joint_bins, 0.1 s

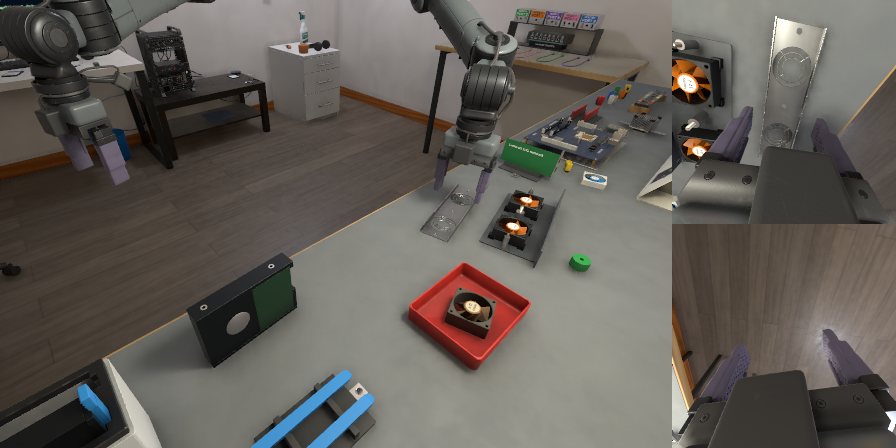R joints 25 -4 -9 60 1 -85 9, 562 -152 145, 0 0 -100, 0 -100 0, 94. L joints -28 -9 40 101 -35 -71 -13, 167 403 59, 0 0 -100, -11 -99 0, 76. Torso joints 746. Base. Camera 838 474 439, -70 -38 -61, -48 88 1

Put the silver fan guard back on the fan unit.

128 128 128 128 128 128 128 255 128 133 122 120 135 134 127 206 128 128 128 128
